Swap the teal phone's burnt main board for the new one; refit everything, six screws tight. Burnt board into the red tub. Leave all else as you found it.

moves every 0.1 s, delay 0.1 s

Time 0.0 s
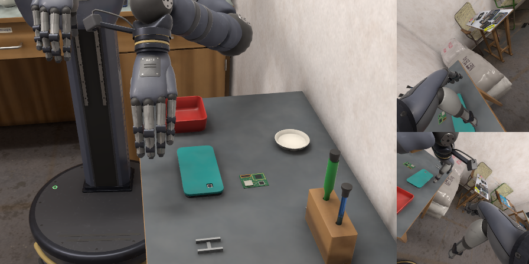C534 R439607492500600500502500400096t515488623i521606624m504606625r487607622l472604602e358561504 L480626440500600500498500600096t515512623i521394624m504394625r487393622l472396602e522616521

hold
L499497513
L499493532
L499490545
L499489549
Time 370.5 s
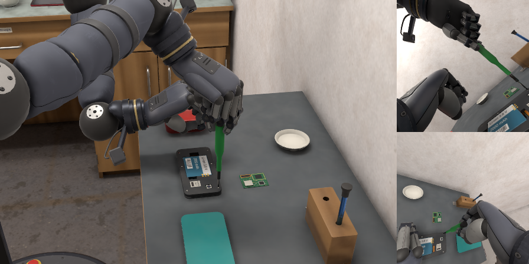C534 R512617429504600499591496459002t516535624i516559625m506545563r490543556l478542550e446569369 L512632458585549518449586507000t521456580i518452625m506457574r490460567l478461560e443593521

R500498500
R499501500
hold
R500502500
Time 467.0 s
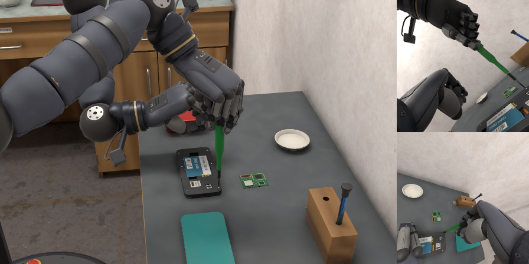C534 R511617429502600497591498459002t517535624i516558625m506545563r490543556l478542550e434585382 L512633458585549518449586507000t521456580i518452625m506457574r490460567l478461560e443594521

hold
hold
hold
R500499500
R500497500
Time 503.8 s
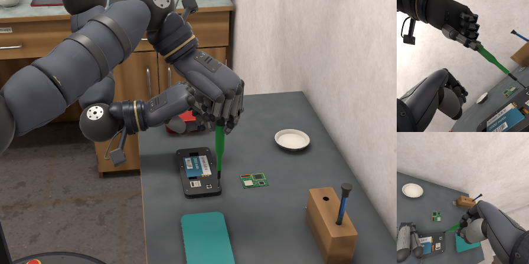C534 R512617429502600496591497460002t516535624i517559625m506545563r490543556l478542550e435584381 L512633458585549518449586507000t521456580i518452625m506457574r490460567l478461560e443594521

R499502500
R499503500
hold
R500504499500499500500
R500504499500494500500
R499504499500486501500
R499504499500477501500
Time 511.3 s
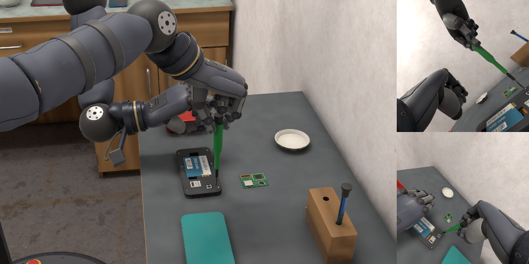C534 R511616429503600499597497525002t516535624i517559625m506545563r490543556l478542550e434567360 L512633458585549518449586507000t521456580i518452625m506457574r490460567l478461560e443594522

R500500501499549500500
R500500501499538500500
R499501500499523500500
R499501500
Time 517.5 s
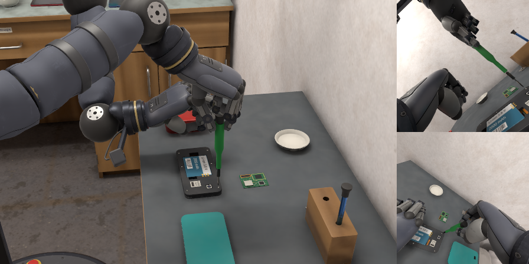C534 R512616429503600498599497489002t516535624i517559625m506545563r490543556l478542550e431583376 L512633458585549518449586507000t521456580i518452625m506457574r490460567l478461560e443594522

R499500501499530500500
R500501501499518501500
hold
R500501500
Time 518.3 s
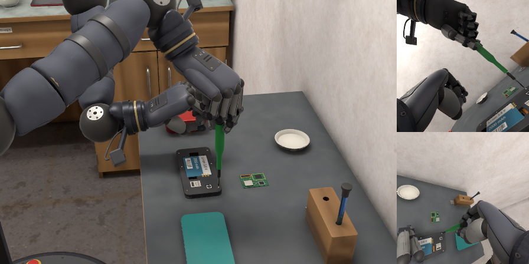C534 R511616429502600497588497453002t516535624i517559625m506545563r490543556l478542550e433588386 L512633458585549518449586507000t521456580i518452625m506457574r490460567l478461560e443594522

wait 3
R500500500
R500501500
R500502500
R500502500
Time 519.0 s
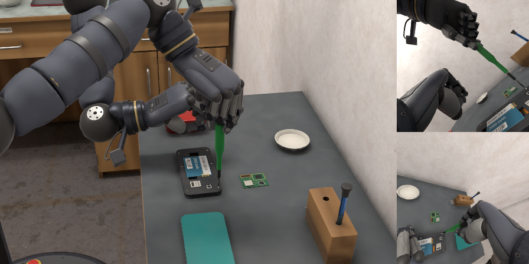C534 R512617429502600497588497453002t516535624i517559625m506545563r490543556l478542550e433588386 L512633458585549518449586507000t521456580i518452625m506457574r490460567l478461560e443594522

R500502500
hold
hold
R499499500
R499497500
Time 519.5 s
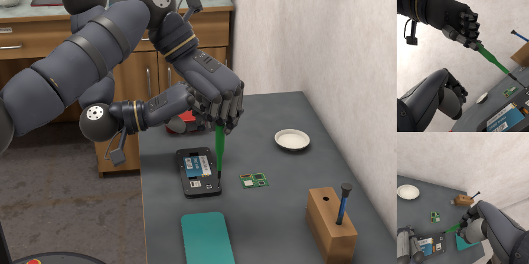C534 R511617429502600497588497453002t516535624i517559625m506545563r490543556l478542550e433588386 L512633458585549518449586507000t521456580i518452625m506457574r490460567l478461560e443594522

R500498500
R501500500
R500502500
R500502500
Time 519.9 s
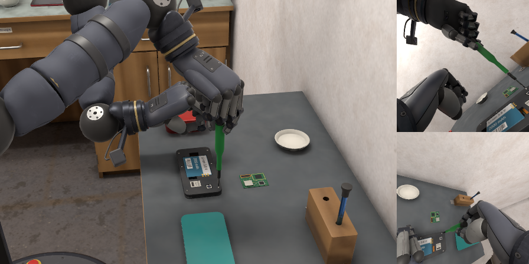C534 R512617429502600497588497453002t516535624i517559625m506545563r490543556l478542550e433588386 L512633458585549518449586507000t521456580i518452625m506457574r490460567l478461560e443594522

hold
R500502500
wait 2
R499499500
R499497500
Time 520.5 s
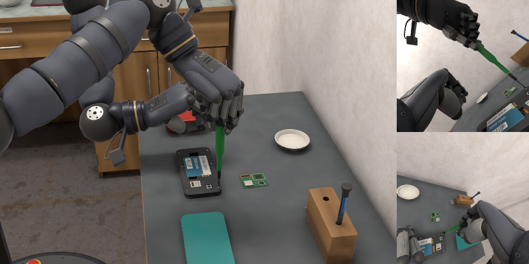C534 R512617429502600497588497453002t516535624i517559625m506545563r490543556l478542550e433588386 L512633458585549518449586507000t521456580i518452625m506457574r490460567l478461560e443594522

R500498500
R501500500
R500502500
R500502500
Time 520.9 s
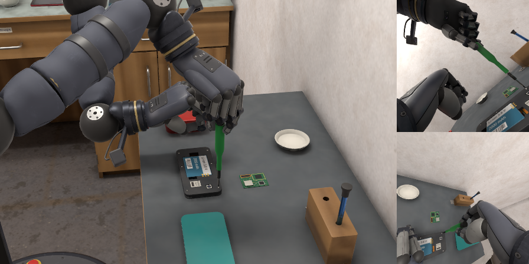C534 R512617429502600497588497453002t516535624i517559625m506545563r490543556l478542550e433588386 L512633458585549518449586507000t521456580i518452625m506457574r490460567l478461560e443594522

hold
R500502500
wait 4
R500503500
R499503500500499500500
R499503500500493500500
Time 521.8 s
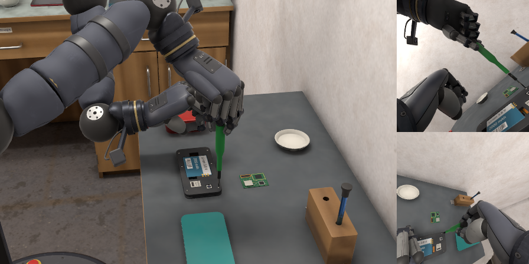C534 R512617429502600497588496453002t516535624i517559625m506545563r490543556l478542550e433588386 L512633458585549518449586507000t521456580i518452625m506457574r490460567l478461560e443594522

R499503499500486500500
R500503499500476501500e496487473
R500503499500469501500
R500503499500466500500
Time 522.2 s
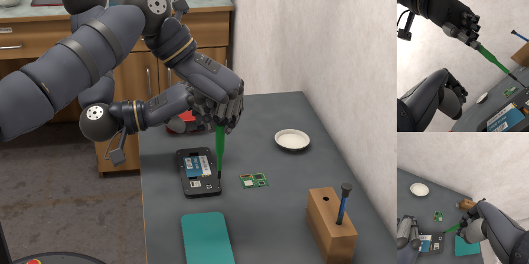C534 R512617429503600497597496478002t516535624i517559625m506545563r490543556l478542550e431585380 L512633458585549518449586507000t521456580i518452625m506457574r490460567l478461560e443594522

R500503500500466500500
R500503500500472500500
R501503500501480500500
R500503500501489501500
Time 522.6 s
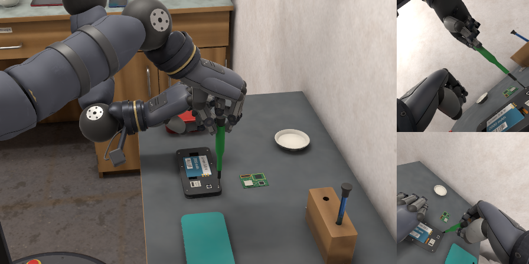C534 R512617429505600498598496521002t516535624i517559625m506545563r490543556l478542550e430577367 L512633458585549518449586507000t521456580i518452625m506457574r490460567l478461560e443594522

hold
hold
hold
R500503500500493500500
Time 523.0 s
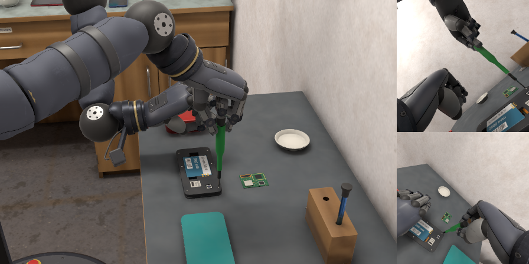C534 R512617429504600499596496527002t516535624i517559625m506545563r490543556l478542550e430575365 L512633458585549518449586507000t521456580i518452625m506457574r490460567l478461560e443594522

R500503500500484500500
R500503499500475501500
R500503500500469501500
R500503500500466500500
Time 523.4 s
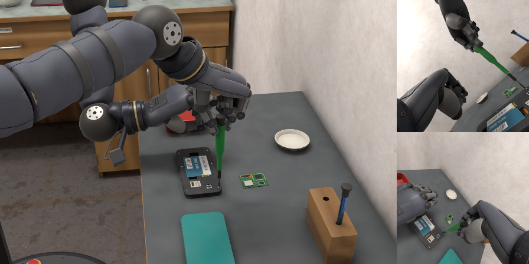C534 R512617429504600500586497552002t517535624i517559625m506545563r490543556l478542550e432570361 L512633458585549518449586507000t521456580i518452625m506457574r490460567l478461560e443594522

R501503500500466500500
R501503499500472500500
R500503500500480500500
R499502500501489501500
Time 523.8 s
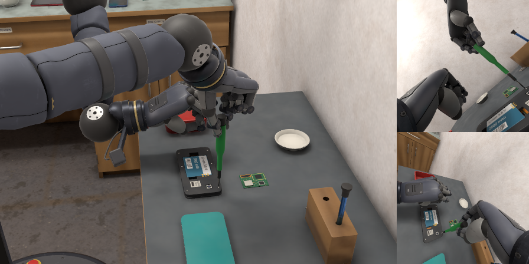C534 R513617429504600502553496585002t517535624i517559625m506545563r490543556l478542550e438562358 L512633458585549518449586507000t521456580i518452625m506457574r490460567l478461560e443594522

hold
R500502500500499500500
hold
hold
R499502500
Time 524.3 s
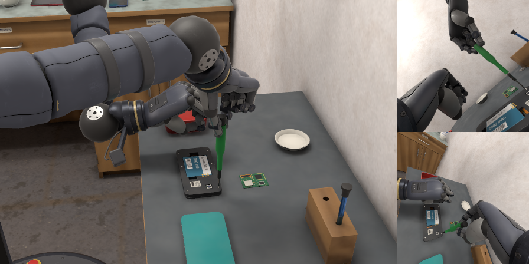C534 R513617429504600502550496586002t517535624i517559625m506545563r490543556l478542550e439562358 L512633458585549518449586507000t521456580i518452625m506457574r490460567l478461560e443594522

R499501500
R499500499
R499499500
R500499500
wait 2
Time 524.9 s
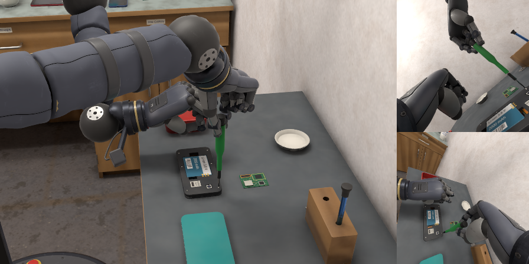C534 R512617429504600502550496586002t517535624i517559625m506545563r490543556l478542550e439561358 L512633458585549518449586507000t521456580i518452625m506457574r490460567l478461560e443594522

hold
hold
hold
R500499500
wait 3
R500498501
R499497500500502500500
R499499500500511500500
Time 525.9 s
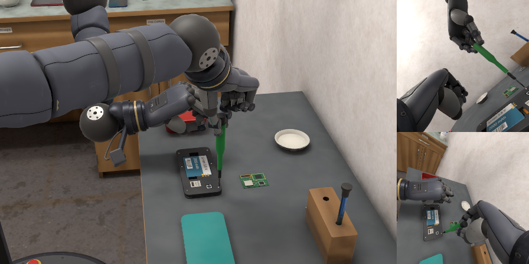C534 R513616429504600502550496586002t517535624i517559625m506545563r490543556l478542550e439561358 L512633458585549518449586507000t521456580i518452625m506457574r490460567l478461560e443594522

R498501500500522500500
R497501502500533500500e480525509
R498499501500542499500e475540522
R499500500499548500500
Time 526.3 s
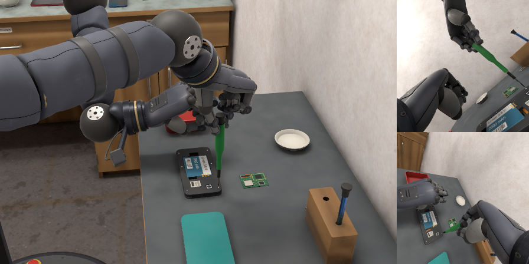C534 R512616429504600501573496568002t517535624i517559625m506545563r490543556l478542550e434566358 L512633458585549518449586507000t521456580i518452625m506457574r490460567l478461560e443594522

R500499500499551500500
R501499501499553499500
R500500501499552499500
R499500501500544500500
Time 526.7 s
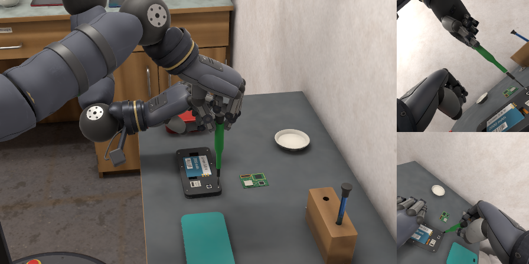C534 R512616429504600498600496502002t517535624i517559625m506545563r490543556l478542550e428582374 L512633458585549518449586507000t521456580i518452625m506457574r490460567l478461560e443594522

R499500501500533501500
R499501500499519501500
hold
R500501499499501500500
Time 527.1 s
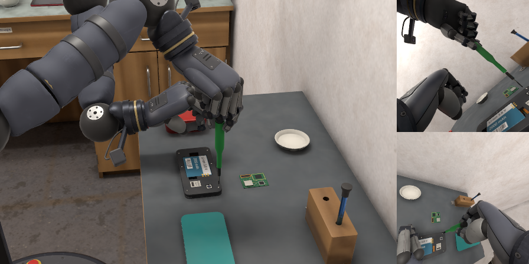C534 R511616429502600496588496453002t517535624i517559625m506545563r490543556l478542550e430590390 L512633458585549518449586507000t521456580i518452625m506457574r490460567l478461560e443594522

R500501500
hold
hold
hold
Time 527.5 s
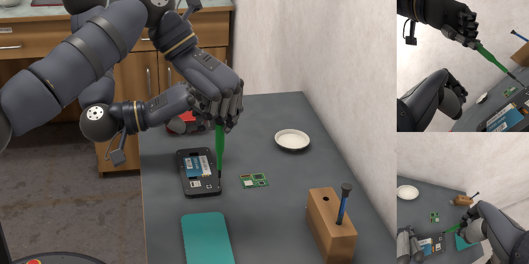C534 R511616429503600496588496453002t517535624i517559625m506545563r490543556l478542550e430590390 L512633458585549518449586507000t521456580i518452625m506457574r490460567l478461560e443594522

hold
hold
R499501500
R499502501
R499502501
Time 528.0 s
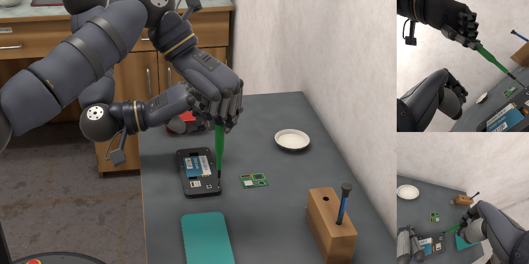C534 R511617429503600496588496453002t517535624i517559625m506545563r490543556l478542550e430590390 L512633458585549518449586507000t521456580i518452625m506457574r490460567l478461560e443594522

R500502500
hold
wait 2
R500501500
R500500500
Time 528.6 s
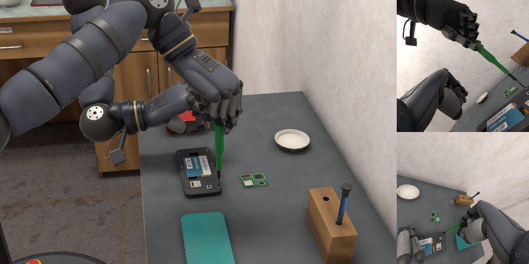C534 R511617429503600496588496453002t517535624i517559625m506545563r490543556l478542550e430591390 L512633458585549518449586507000t521456580i518452625m506457574r490460567l478461560e443594522

hold
R500499500
hold
hold
hold
R500499500
hold
R500499500
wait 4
R499502500
hold
